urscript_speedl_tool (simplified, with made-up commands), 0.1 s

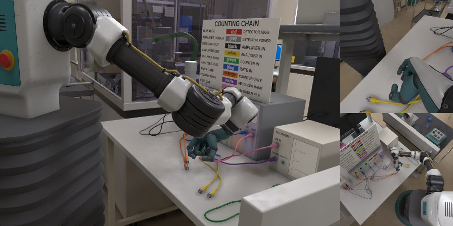R 107 406 868, -30 81 -50, -71 16 69, 16, tips 17 25 106, 17 69 108, 7 43 74, -10 41 66, -21 39 59. Base. Camera 1266, 1 27 96, 100 -3 0

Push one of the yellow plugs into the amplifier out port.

speedl(in_tool([0.019, -0.147, 0.088, -0.23, -0.11, -0.29]), a=5)
rq_move(211)
set_thumb([0.000, 0.000, 0.000])
set_index([0.000, 0.000, 0.000])
set_middle([0.000, 0.000, 0.000])
set_ring([0.000, 0.000, 0.000])
set_little([0.000, 0.000, 0.000])
set_base([0.000, 0.000, 0.00])
